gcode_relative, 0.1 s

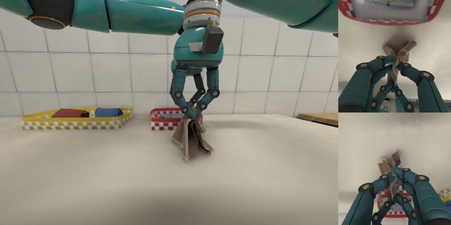R 426 -70 889, 15 0 -99, 0 100 0, 0, tips 0 -8 146, 12 5 147, -12 6 148. L 511 -73 887, -15 0 -99, -1 -100 0, 0, tips 0 8 143, 12 -8 144, -12 -8 145. Base. Head -3 12. Camera 185 -5 935, 98 -5 -21, -5 -100 0

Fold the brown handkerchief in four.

T1 G91 G1 X-0.7 Y2.6 Z6.6 A0.1 B0.0 C0.4 S0.5
T2 G91 G1 X-0.7 Y2.1 Z7.5 A0.0 B0.0 C0.4 S0.0
